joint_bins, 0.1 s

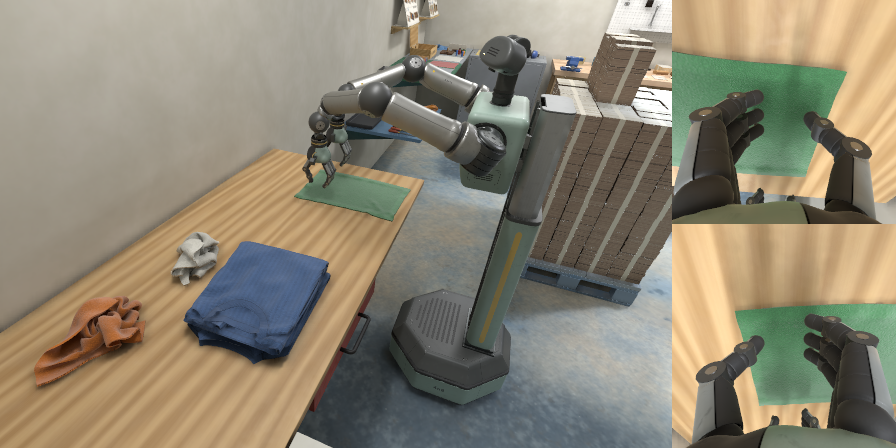R joints 114 -2 -134 62 -61 42 -29, 653 -51 936, -1 0 -100, -100 -7 1, 46, tips 0 -33 145, 23 32 147, 0 31 146, -23 31 146. L joints 115 14 -130 73 -65 33 -28, 640 154 932, -1 0 -100, 100 7 -1, 46, tips 0 33 145, 23 -31 146, 0 -31 146, -23 -32 147. Torso joints 675. Base. Camera 72 1392 1635, 31 -77 -55, -92 -39 3

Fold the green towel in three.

128 128 128 128 129 128 128 94 128 128 128 128 128 128 128 128 128 128 128 128 128 128 128 128 128 128 128 95 128 128 128 128 128 128 128 128 128 128 128 128 120 128 128 128
